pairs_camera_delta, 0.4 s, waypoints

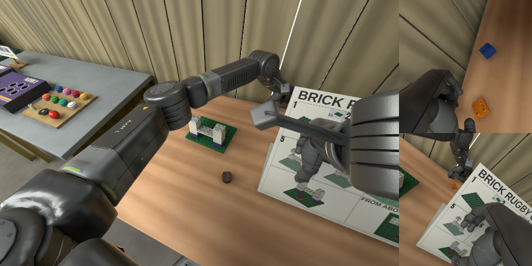R 198 58 324, 8 65 76, 47 -70 55, 49, tips 15 15 124, 23 79 125, 6 79 125, -10 41 66, -22 39 60. L 303 -91 643, 8 65 76, -96 25 -11, 27, tips 16 -17 107, 16 -76 107, 6 -44 74, -10 -40 66, -22 -39 60. Base. Camera 501, -8 -64 -76

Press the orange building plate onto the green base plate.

R: position x=+0 y=+0 z=-1 rotation rx=+0.0 ry=+0.1 rz=+0.0 grip=+1 thumb thumb_x=+0 thumb_y=+0 thumb_z=+0 index index_x=+0 index_y=+0 index_z=+0 middle middle_x=+0 middle_y=+0 middle_z=+0 ring ring_x=+0 ring_y=+0 ring_z=+0 little little_x=+1 little_y=+0 little_z=-1 | L: position x=+9 y=+7 z=+7 rotation rx=+0.1 ry=-0.2 rz=-0.4 grip=+1 thumb thumb_x=+0 thumb_y=+0 thumb_z=+0 index index_x=+1 index_y=+0 index_z=+0 middle middle_x=+0 middle_y=+0 middle_z=+0 ring ring_x=+0 ring_y=+0 ring_z=+0 little little_x=+0 little_y=+0 little_z=+0 | base forward=+0 left=+0 turn_left=+0.0
